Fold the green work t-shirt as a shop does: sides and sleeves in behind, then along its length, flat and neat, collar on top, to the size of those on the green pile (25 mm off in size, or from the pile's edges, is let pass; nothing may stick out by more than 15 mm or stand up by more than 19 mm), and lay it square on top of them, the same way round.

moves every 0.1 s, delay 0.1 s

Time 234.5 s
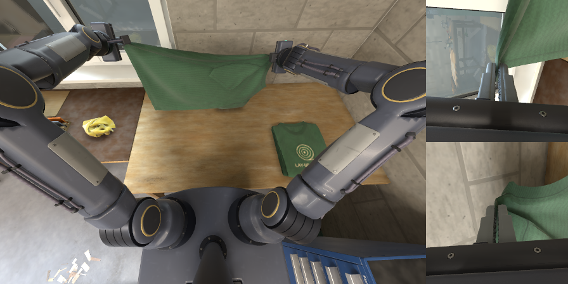C561 R568609421498548588501588452004e589551301 L408590413497548588502588452004e421539288 E498561

R500524474495500500500 L500524475494500500500
R501524474494500500500 L500524474494500500500
R501524474494500500500 L501524474495500500500
R501525473494500500500 L501525473494500500500
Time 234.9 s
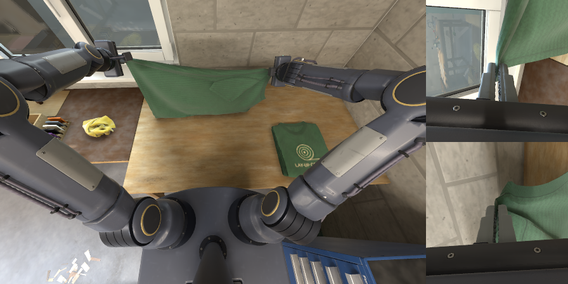C561 R569620411498555583501583445004e591549297 L408601403497554584502584446004e420537283 E498561

R501525473494500500500 L501525474494500500500
R501526473494500500500 L501526473494500500500
R501526473494500499500 L500526473494500500500
R500526473494500499500 L501525473495500500500
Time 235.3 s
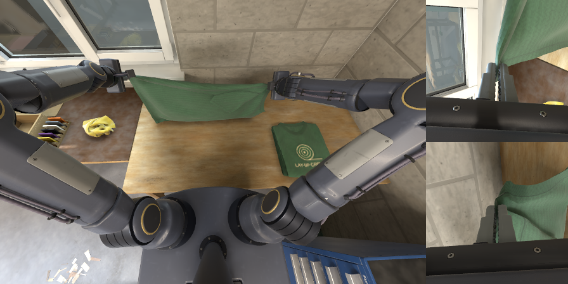C561 R569631399498562578501578438004e593549294 L409613391497562579502579438004e419536279 E498561

R501526473495500500500 L501525473495500499500
R501527472494500500500 L501527472494500499500
R501526472494500500500 L501526472494500500500
R501526472495500500500 L500526473494500500500
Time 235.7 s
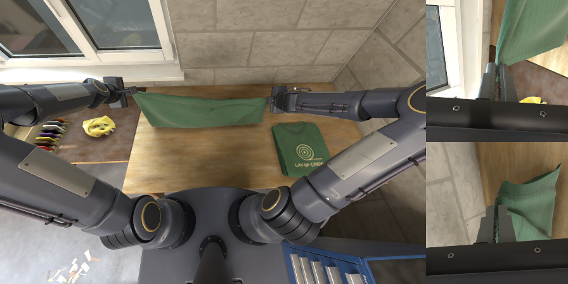C561 R569643388498569572502572431004e596550293 L409624380498568573502573432004e417536276 E498561

R501526472495500500500 L500526473494500500500
R501527472494500500500 L501526472494500500500
R501527472494500500500 L501526472494500500500
R501529470494500499500 L501527472493500500500
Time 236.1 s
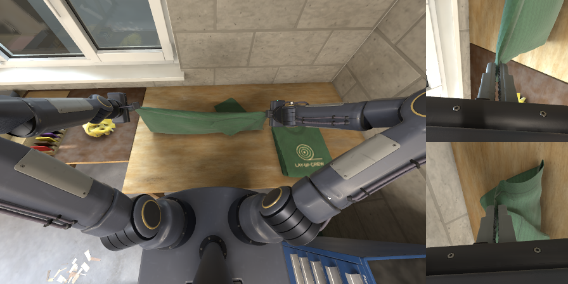C561 R570655376498575566502567425004e601554292 L409636368498574567502567426004e415536274 E498561

R501530468494500499500 L501527472493500499500
R501530467493500500500 L500525473494500499500
R501531467493500500500 L500525473494500500500
R501532466493500500500 L500526472493500500500
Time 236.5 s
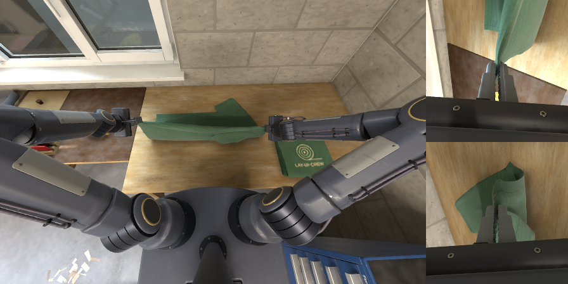C561 R570668362498581559502559419004e606560293 L410648357498580560503560420004e412538275 E498561

R501531467494500500500 L501525473494499500500
R501530467494500499500 L501525473494499500500
R501529469494500499500 L501525474494500500500
R501527472494500500500 L500524474494500500500
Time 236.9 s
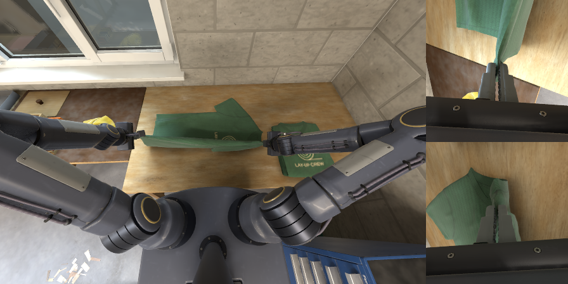C561 R570682348499586551503551414004e613569294 L410659345498585552503552415004e410540277 E498561

R501525474495500500500 L500523474494500499500
R501523475496500500500 L500524474493500499500e490510508
R501520478496500500500 L500524475494500500500e490511510
R501517481497500500500 L501523476494500500500e490511512
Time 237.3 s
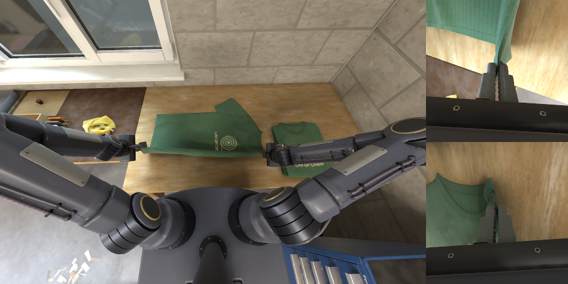C561 R570692338498589546503546411004e618580294 L410669336499590545504545411004e406543281 E498561

R500514485498500499500 L500521477494500500500
R500511488 L501521477494500500500
R500508491499500500500e508513494 L501521478495500500500
R501506493e508513491 L501521478494500500500
